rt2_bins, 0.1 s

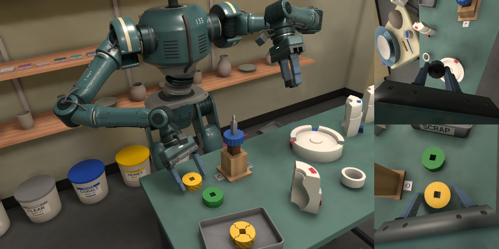R 502 -173 20, 49 19 -85, 34 -94 -1, 78. L 510 168 255, 51 -7 -86, -85 12 -51, 37. Base. Camera 1102 -405 580, -81 31 -50, 40 91 -8

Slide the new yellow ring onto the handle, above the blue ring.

0 128 128 128 128 128 128 128 128 128 128 128 128 128 183 128 128 128
